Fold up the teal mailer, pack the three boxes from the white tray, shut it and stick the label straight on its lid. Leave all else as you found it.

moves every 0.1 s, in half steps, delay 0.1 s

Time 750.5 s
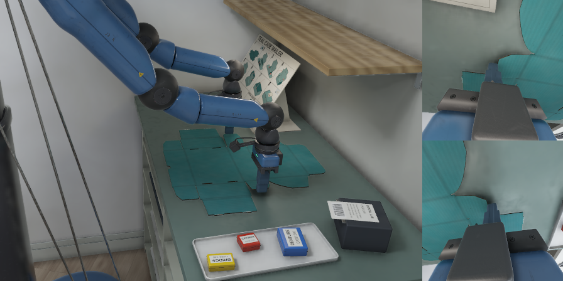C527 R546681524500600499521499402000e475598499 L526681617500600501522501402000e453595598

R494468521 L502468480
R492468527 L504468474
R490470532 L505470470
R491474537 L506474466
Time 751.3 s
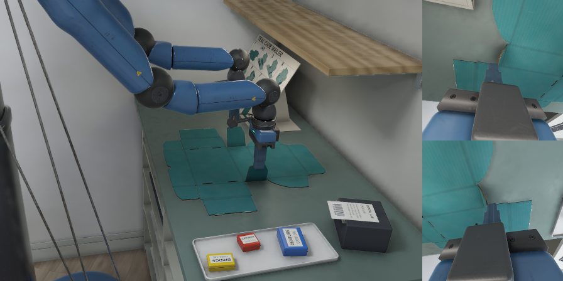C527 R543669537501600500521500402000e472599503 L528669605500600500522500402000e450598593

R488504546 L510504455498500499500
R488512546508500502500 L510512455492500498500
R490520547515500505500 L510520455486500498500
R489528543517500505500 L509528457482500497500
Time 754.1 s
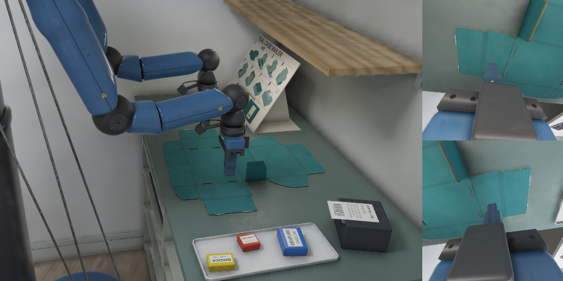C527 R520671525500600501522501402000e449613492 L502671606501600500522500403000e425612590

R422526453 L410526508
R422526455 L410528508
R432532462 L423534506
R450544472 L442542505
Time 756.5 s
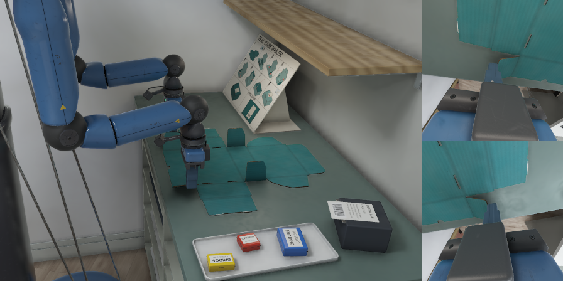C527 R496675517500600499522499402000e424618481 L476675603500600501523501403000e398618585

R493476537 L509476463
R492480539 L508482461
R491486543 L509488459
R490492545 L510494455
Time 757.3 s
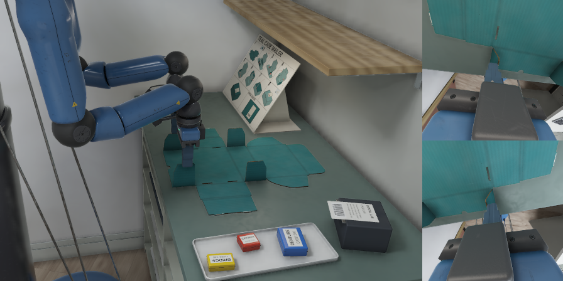C527 R491669534500600502522502402000e428618485 L480669585501600498522498402000e400618584

R491524541520500504500 L509528459480500496500
R492530539520500504500 L507532463480500496500
R492536531518500503500 L506536468482500497500
R494538525516500503500 L506538475485500495500
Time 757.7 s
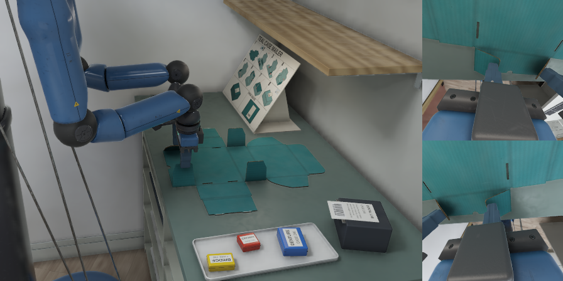C527 R490676543496599515521516404000e428618485 L482676576503599484522484404000e400618584

R495538515512500502500 L503538484489500496500
R497532510 L501532490
R499518504 L501518496
hold
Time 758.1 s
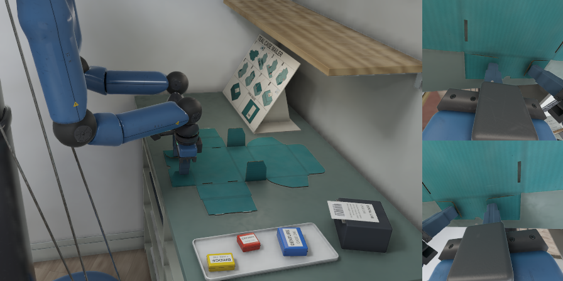C527 R489683546495597522521523405000e428618485 L483683573505597478522478405000e400618584

hold
R502480494496500501500 L500480506504500501500
R505456485490500499500 L497456516510500503500
R507444471485500495500 L493444529516500503500
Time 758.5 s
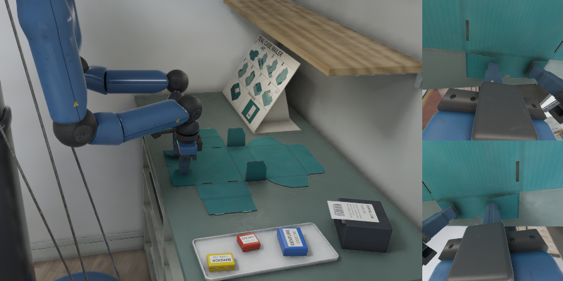C527 R489680545496598520521520404000e428618485 L483680574504598480522480405000e400618584

R507444456478500495500 L489444543522500505500
R510450447475500494500 L488450553525500506500
R515456446476498495500 L486456552524502505500
R523464467486484498500 L484466518515516498500
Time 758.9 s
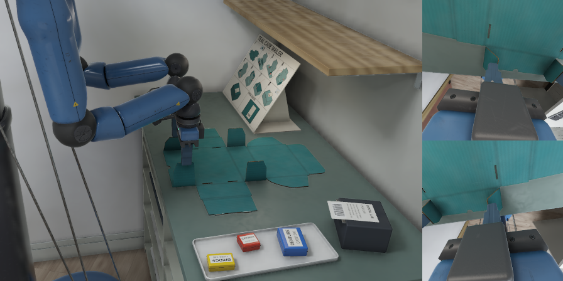C527 R491668536500600504522504402000e428618485 L480668584501600496522496402000e400618584

R531470493494470498500 L484478478508530494500
R538478505497464497500 L484492455507534492500
R541486509499462498500 L485502447507536492500
R545492510499462498500 L487508446507536492500
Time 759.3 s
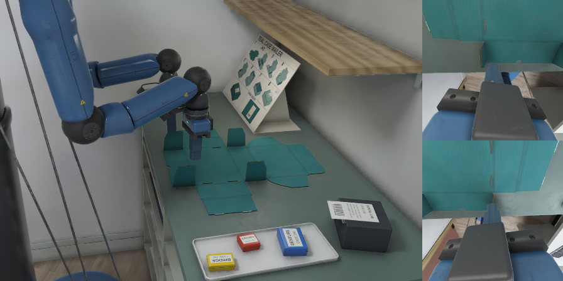C527 R499663534501600500543499410000e432617488 L477664579506600503500503400000e395618584

R547498510499464498540 L489512446505536491500
R547500510499464498540 L489512446505536491500
R547502510499464498540 L489512446505534491500
R547502510499464498540 L489512446505534491500
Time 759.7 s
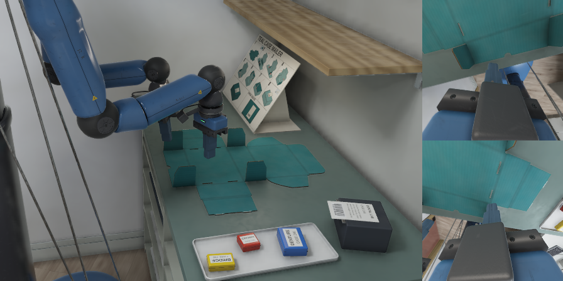C527 R509662536503600499567497426006e440615492 L474667567514599505473509404000e390618585

R547502510499464498540 L487514446505536491500
R545502510499464498540 L489514446505536491500
R545502510499462498540 L489512446505536491500
R547502510499462498527 L491514447505534491500
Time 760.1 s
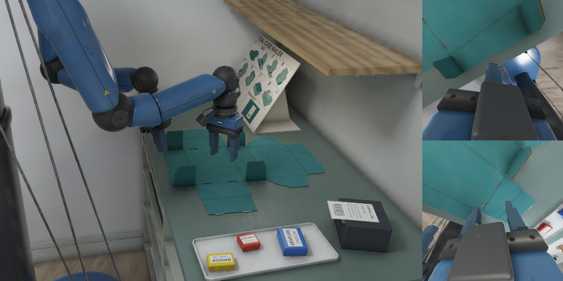C527 R519663538505600499585496447064e448612496 L472670555522597505449516415000e387618587

R547502510499464498500 L495516448505534491500
R545502512499464498500 L503516449505536491500
R545502512499464498500 L511516449505536491500
R545502510501464498500 L515518450505536491500
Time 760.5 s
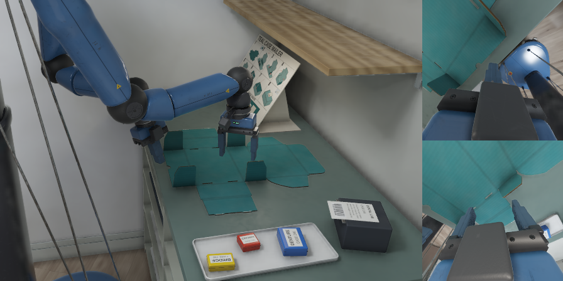C527 R530664541506600500596494474083e456608500 L472673543530595502430524433000e388618588

R541502509501464498500 L519518453505536491500
R537500507499464498500 L519516460505534491500
R533500508499464498500 L516514463505534491500
R527500506499462498500 L513512471505536491500
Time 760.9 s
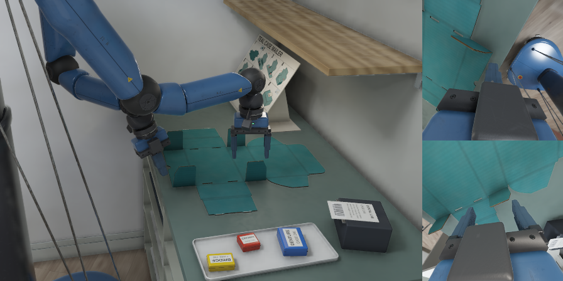C527 R539664543507600501600493502083e464604503 L476677533536593497416531455000e392618585

R522500505499466498500 L510510476505534491500
R511500504501480498500 L505506485502520494500
L501502496501506498500
hold
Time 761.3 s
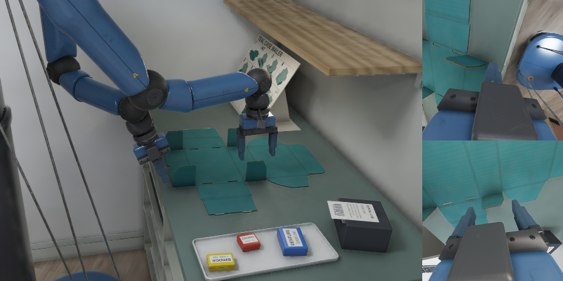C527 R543664544508600502597492522083e468601505 L478679529540591492411537473000e393618584

hold
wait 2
R500526500497500510500 L504498501
R500554500495500517500 L510498503
R496560499496500511500 L511498504
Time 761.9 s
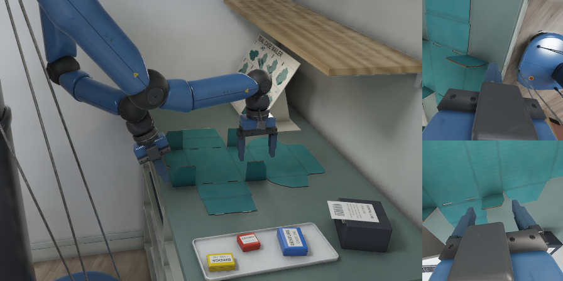C527 R542667544505600501597495522083e469600505 L478679529540591492411537473000e393618584

R492554500 L511498504
R490534499 L512502502
R489510496 L510502501501500498500
R487492496 L510492503502500494500
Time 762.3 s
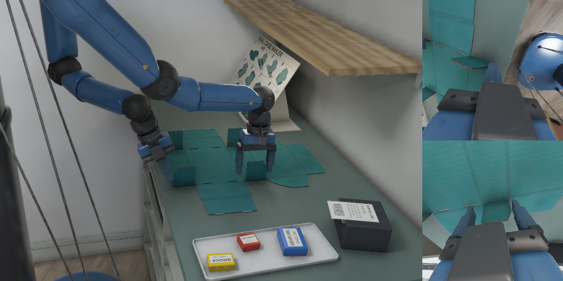C527 R541678544500600500598500522083e474596508 L481679530540591492411537473000e394618583

R482484497 L513484506503498490500
R476482495 L517480507502498486500
R473482494 L520478508503498484500
R469484492 L525478508503496482500
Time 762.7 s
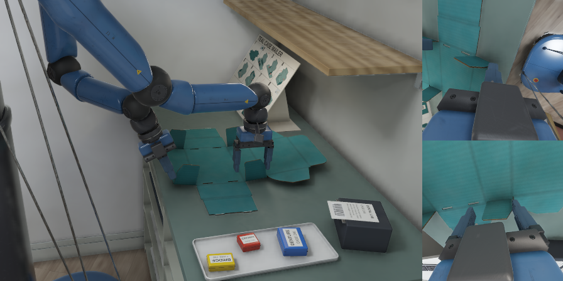C527 R539674543502600501598498522085e469600506 L483677530545589494413542473000e394618584

R465486491498500506494 L527480506503496482500
R465490491 L527484508505496485500
R467494492498500506489 L529486509505496485500
R466498494 L537484509504496480500
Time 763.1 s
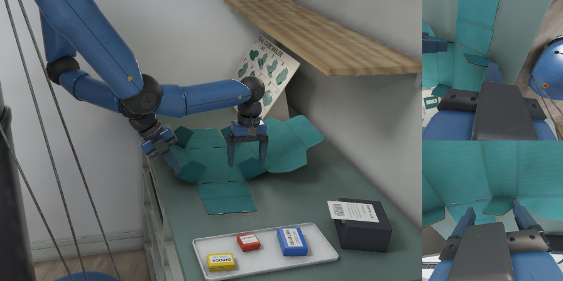C527 R534669542502600501598498521085e464604503 L487672532555583497419552473000e393618584

R464500493498500506484 L543484511505496478500
R463504493 L545486512505496478500
R463508493 L543490511506496481500
R464512493 L543498511506496479500
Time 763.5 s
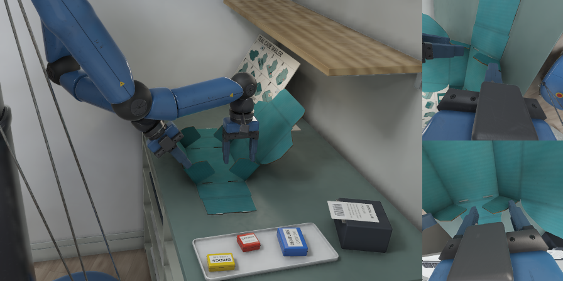C527 R529667541503600500598497521069e458607501 L494668533567574501429564472000e394618584

R466514494 L540504512505496478500
R466518494 L532508512505496483500
R468520494 L524510510504496487500
R473522494 L515512507
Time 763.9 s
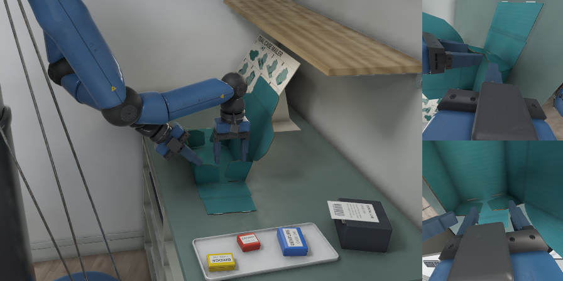C527 R522668540503600500598497521069e453610499 L502667535577563505440575473000e396618582

R478522495
R487522496
R494520498
R494520498
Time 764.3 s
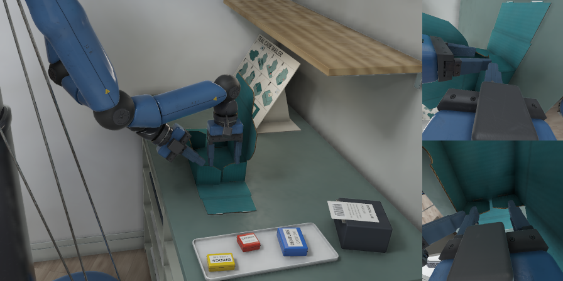C527 R518669539503600500598497521068e450612497 L504667535580560506443578473000e396618582

L505510506
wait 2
R496520499500500506506 L489496507
L471484514
L461478532497494503500
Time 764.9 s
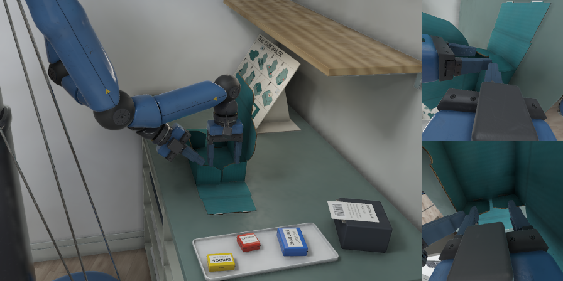C527 R518669539502600500598498521068e450612497 L502666536579561506443578473000e395618582

L457480550494486506500
L462486564490478512500
L464494570485474514500
L466496571485472514500
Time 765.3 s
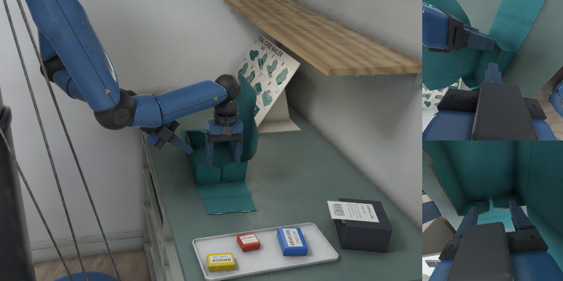C527 R518669539502600500598498521073e450611497 L493662545575565511442573464000e387618589

L469498572485470516500
L478502577485470516500
L488504580485470514500
L496508580485470514500
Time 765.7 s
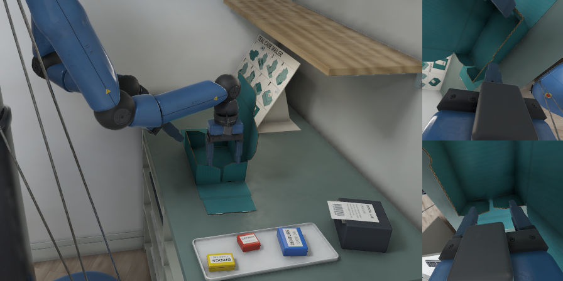C527 R518669539502600500598498521073e450611497 L485661562564575517445561443000e379617592

L502510580485470516500
L504512581485470516500
L505512579485470514500
L504512581485472514500
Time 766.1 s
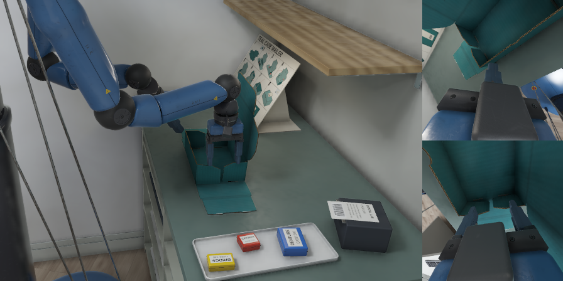C527 R518669539502600500598498521073e450611497 L484663580551584521454547424000e378617588

L504514581485472516500
L504512581486470517500
L504512581486470517500
L507514580485470516500
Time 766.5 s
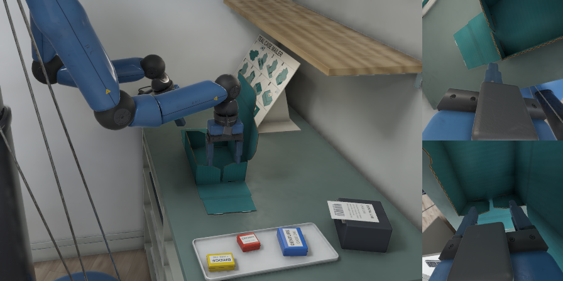C527 R518669539502600500598498521073e450611497 L484665597536591520468532411000e384618583

L512516577485470514500
L521520574487470515500
L530526572486472517500
L538530566485472516500
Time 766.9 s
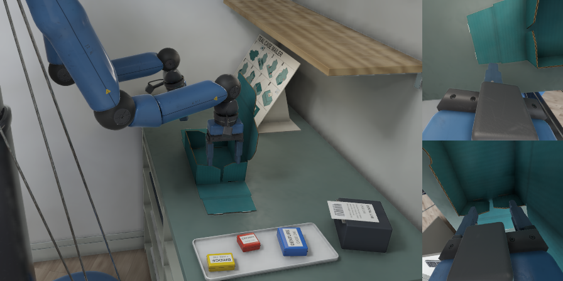C527 R518669539502600500598498521073e450611497 L486669614521597515487518403000e397618585

L541532563485470514500
L539534558485470514500
L535538550485472514500
L525542535488478513500
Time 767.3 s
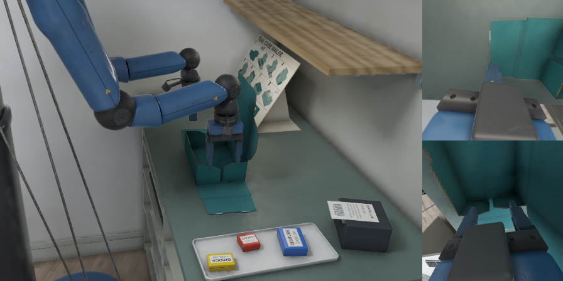C527 R518669539502600500598498521073e450612497 L494676628507600506507506400000e417615593

L516544522493484508500
L509538511497492503500
L505528504
L502516499
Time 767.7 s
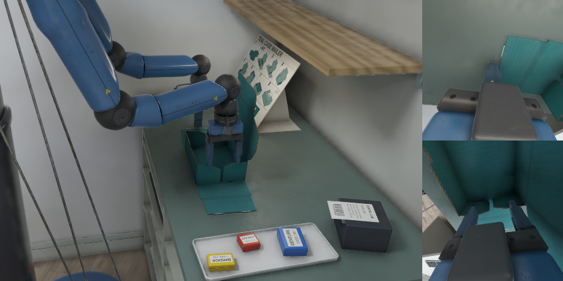C527 R518669539502600500598498521073e450612497 L497685634500600500520500402000e427610600

L502506499500500500500
hold
hold
L504504495
L505500491
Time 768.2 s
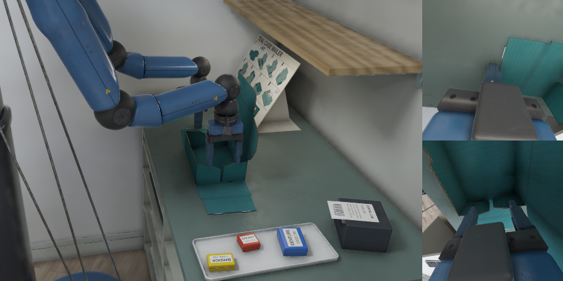C527 R518669539502600500598498521073e450611497 L497686634501600500520500402000e427610600

L505500489
L505500491
L504496495
L503490497
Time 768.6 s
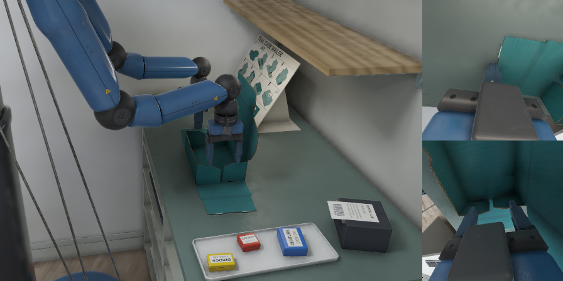C527 R518669539502600500598498521073e450611497 L498685632501600500520500402000e427610599

L503484497
L504478495
L505472491
L505466489
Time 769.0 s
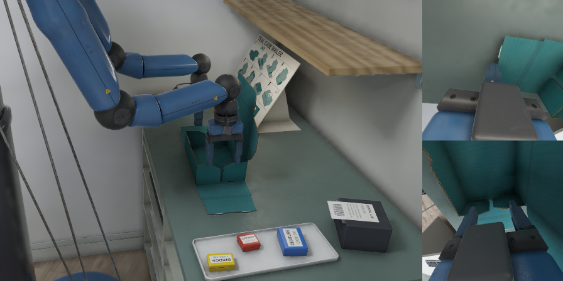C527 R518669539502600500598498521073e450611497 L498682632501600500520500402000e426611599

L507464483494500500500
L508468480488500498500
L510476474484500497500
L511482470482502497500
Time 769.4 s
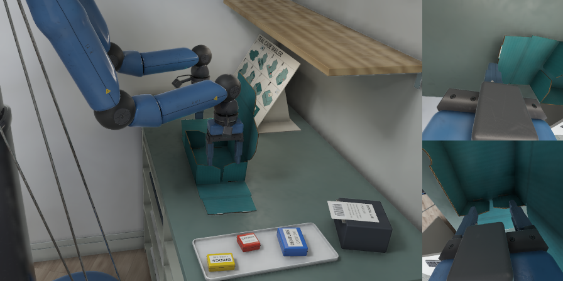C527 R518669539502600500598498521073e450611497 L498674629501600497520497402000e425611598

L511490464480502496500
L512496460482500497500
L513502458486500498500
L514510456490500499500
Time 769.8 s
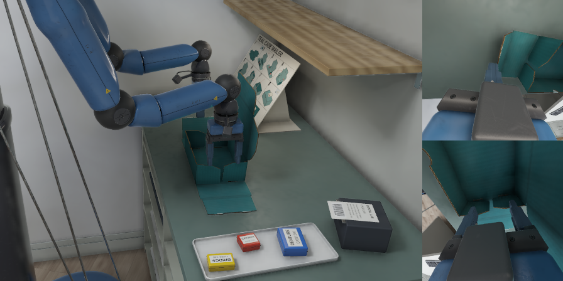C527 R518669539502600500598498521073e450611497 L499670623504599484519484403000e425611598

L514518456494500500500
L512524460497500501516
L509518471501498498500
L508496481500498492532
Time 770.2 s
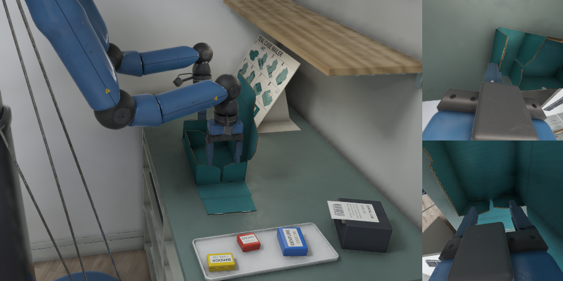C527 R518669539501600500598499521073e450611497 L501671614504598480519479404000e425611596

L508482481502498488500
L508476475501498490540
L510476467501498490536
L511482464501498490540
